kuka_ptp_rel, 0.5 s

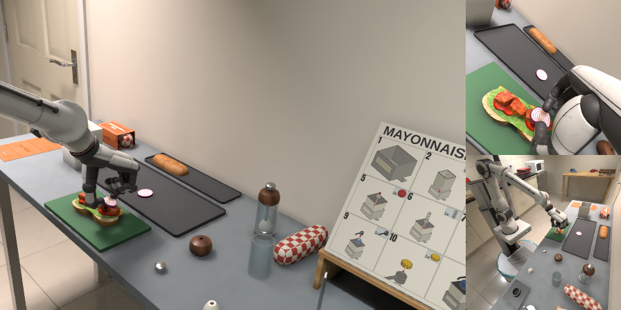R joints -23 -6 128 -10 26 -2, 518 210 60, 0 -1 -100, 93 36 -1, 12, tips 24 42 155, 25 89 157, 9 62 101, -14 58 89, -30 56 81. Torso joints 376. Base. Camera 176 -710 632, 57 72 -40, 80 -59 8

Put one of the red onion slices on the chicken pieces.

PTP_REL {A1 0.04, A2 0.05, A3 0.27, A4 0.12, A5 -0.38, A6 0.05}
GRIP(28.3)
SET_thumb({thumb_x -1.0, thumb_y -13.1, thumb_z 1.5})
SET_index({index_x -1.5, index_y 14.5, index_z 1.1})
SET_middle({middle_x -0.3, middle_y -0.2, middle_z 4.5})
SET_ring({ring_x 0.1, ring_y -1.0, ring_z 5.1})
SET_little({little_x 0.6, little_y -1.3, little_z 4.9})
